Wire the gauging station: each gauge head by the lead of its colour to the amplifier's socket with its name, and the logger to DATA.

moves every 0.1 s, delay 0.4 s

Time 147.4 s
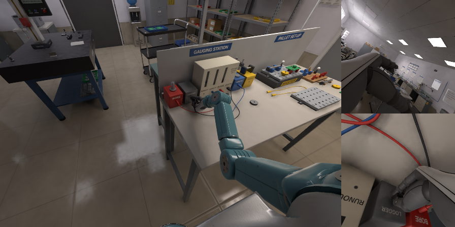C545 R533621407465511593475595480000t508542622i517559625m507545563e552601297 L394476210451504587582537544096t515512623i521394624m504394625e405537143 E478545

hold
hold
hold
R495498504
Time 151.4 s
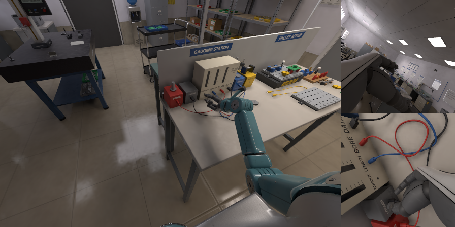C545 R548611395436501577523596518013t515527624i515566626m506544574e570606283 L394476211451504587582537544096t515512623i521394624m504394625e405537142 E478545

R502500497510487489500
R502500498510487489500
R503499498510487489500
R503500497509487489500
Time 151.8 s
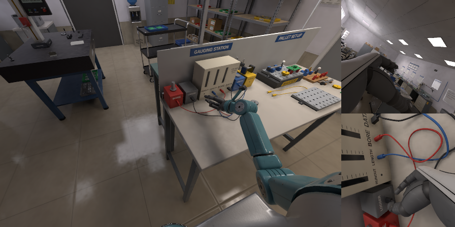C545 R549611393424502565533587536013t515527624i515566626m506544574e578605282 L394476211451504587582537544096t515512623i521394624m504394625e405537142 E478545

R502499497509487490500
R502499498510488490500
R502499498510488489500
R502500498510487489500
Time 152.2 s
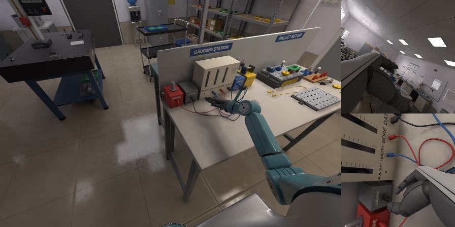C545 R549611392414507550538575554013t515527624i515566626m506544574e584602282 L394476211451504587582537544096t515512623i521394624m504394625e405537142 E478545

R502499498510487489500
R501499498510487489500
R501498497510488489500
R501499497510488489500
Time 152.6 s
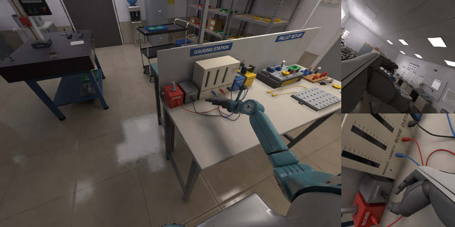C545 R550611390408514537537563569013t515527624i515566626m506544574e589599282 L394476211451504587582537544096t515512623i521394624m504394625e405537142 E478545

R501499497510487489500
R501499498509487489500
R501499498509487489500
R501498498510487489500
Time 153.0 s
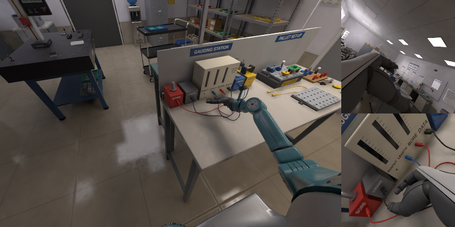C545 R550611388406526521531544584013t515527624i515566626m506544574e592596284 L394476211451504587582537544096t515512623i521394624m504394625e405537142 E478545

R501499497510487489500
R501499497510488489500
R501499497510488489500
R500499497509488489500
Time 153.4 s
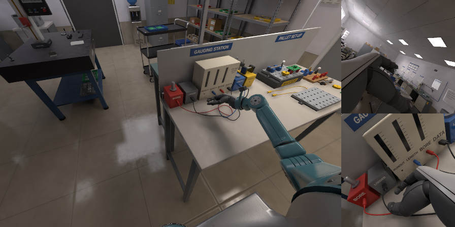C545 R551611387408538508520527594013t515527624i515566626m506544574e594594287 L394476211451504587582537544096t515512623i521394624m504394625e405537142 E478545

R500499497509488490500
R500499497508489491500
R500499498506492493500
R500499499504495496500
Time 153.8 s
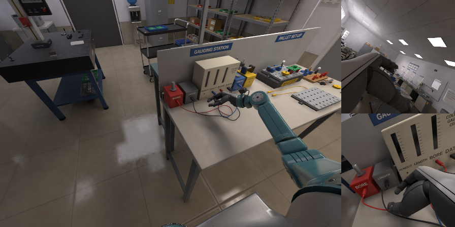C545 R551611385415552499506511599013t515527624i515566626m506544574e595591289 L394476211451504587582537544096t515512623i521394624m504394625e405537142 E478545

R500500499502497498500
hold
R500500500
hold
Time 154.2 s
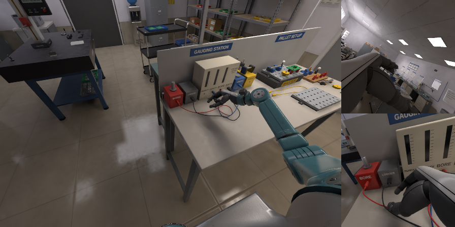C545 R551611384421561494494502600013t515527624i515566626m506544574e596589291 L394476211451504587582537544096t515512623i521394624m504394625e405537142 E478545

hold
Rt500499500i500502500
Rt500491502i499511502
Rt500477502i499525501
Rt500467499i500533498
Rt500471497i501527496
hold
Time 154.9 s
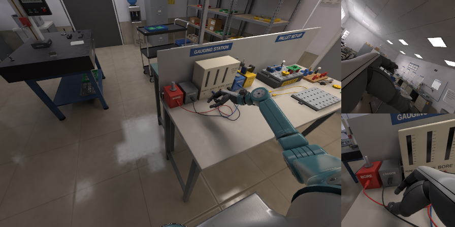C545 R552611384423563493491500600013t515527624i515567626m506544574e596589292 L394476211451504587582537544096t515512623i521394624m504394625e405537142 E478545

hold
hold
hold
hold
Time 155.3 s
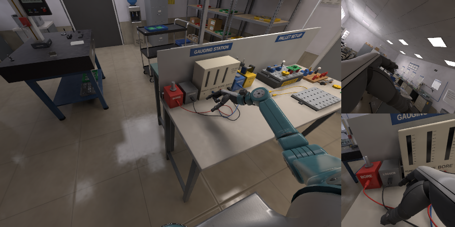C545 R552611384423563493491500600061t515496625i515600625m506544574e596589292 L394476211451504587582537544096t515512623i521394624m504394625e405537142 E478545

B500498500
B500493500
B500485500
B500478500
B500470500
B500463500
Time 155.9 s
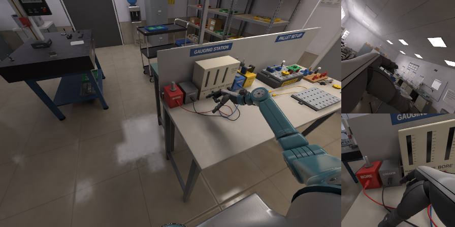C545 R552611384423563493491500600071t515488623i515606624m506544574e596589292 L394476211451504587582537544096t515512623i521394624m504394625e405537142 E478545

B500457500
B501452501
B501446501
B500441500
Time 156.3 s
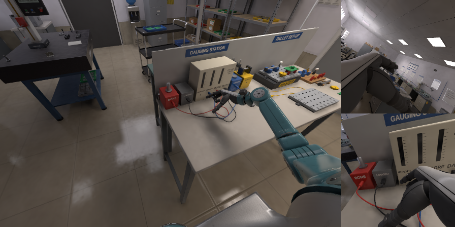C545 R552611384423563493491500600071t515488623i515606624m506544574e596589292 L394476211451504587582537544096t515512623i521394624m504394625e405537142 E478545

B500437500
B500434500
B500432501
B500430501
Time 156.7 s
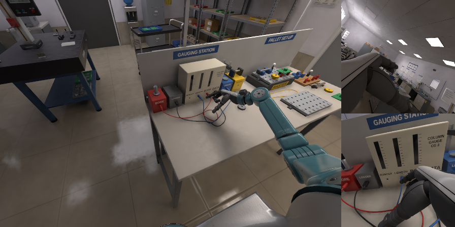C545 R552611384423563493491500600071t515488623i515606624m506544574e596589292 L394476211451504587582537544096t515512623i521394624m504394625e405537142 E478545

B501429500
B501429500
B500429500
B500431501
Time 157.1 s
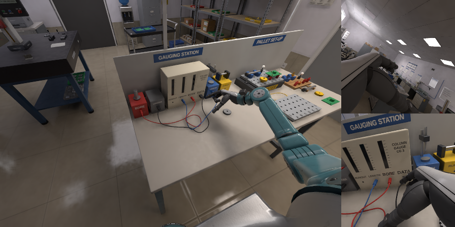C545 R552611384423563493491500600071t515488623i515606624m506544574e596589292 L394476211451504587582537544096t515512623i521394624m504394625e405537142 E478545

B500433501
B501436500
B501440500
B500445500
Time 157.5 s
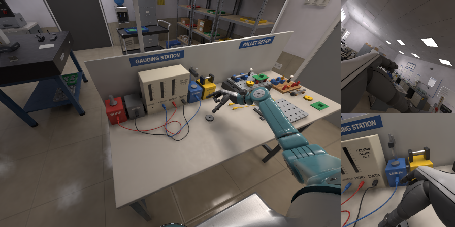C545 R552611384423563493491500600071t515488623i515606624m506544574e596589292 L394476211451504587582537544096t515512623i521394624m504394625e405537142 E478545

B500451500
B500456500
B500462501
B500469501
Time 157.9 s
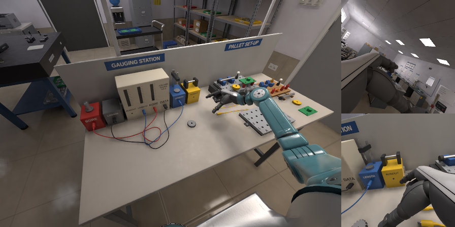C545 R551612384423563493491500600071t515488623i515606624m506544574e595589292 L394476211451504587582537544096t515512623i521394624m504394625e405537142 E478545

B500476500
B500483500
B500491500
hold
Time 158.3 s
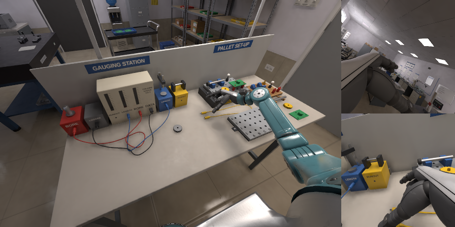C545 R551612384423563493491500600071t515488623i515606624m506544574e595589292 L394476211451504587582537544096t515512623i521394624m504394625e405537142 E478545

hold
hold
hold
hold
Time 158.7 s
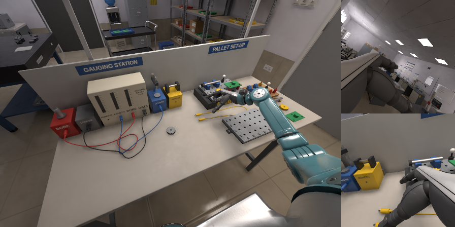C545 R551612384423563493491500600071t515488623i515606624m506544574e595589292 L394476211451504587582537544096t515512623i521394624m504394625e405537142 E478545

R500506500500499500500t500506501i500492502
R499512500t500511501i500486502
R499520500500498500500t500514500i500484497
R500523501500498500500t500512496i500488493
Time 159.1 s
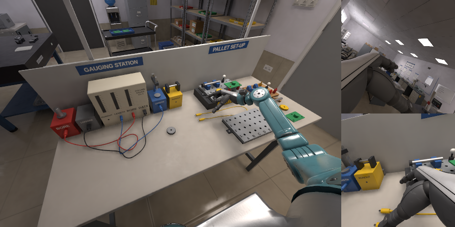C545 R552611384423563493491500600071t515488623i515606624m506544574e596589292 L394476211451504587582537544096t515512623i521394624m504394625e405537142 E478545

R500521501500498500500t500511490i500489486
R500515500500498500500t501512484i501489486
R500508500t501509486i501490490
Rt501511492i501490496
